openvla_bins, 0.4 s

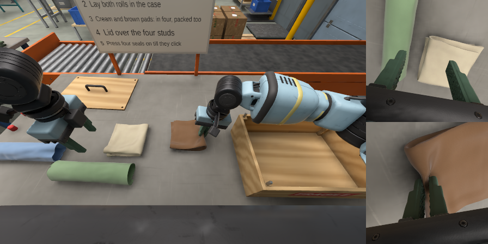R 79 43 517, -21 59 78, -98 -16 -15, 8. L -286 48 385, 0 59 81, 1 -81 59, 60. Base. Head 0 53. Camera 479, 0 -60 -80

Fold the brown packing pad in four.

134 135 138 128 126 129 13 128 128 128 128 128 128 139 128 128 128 128 128
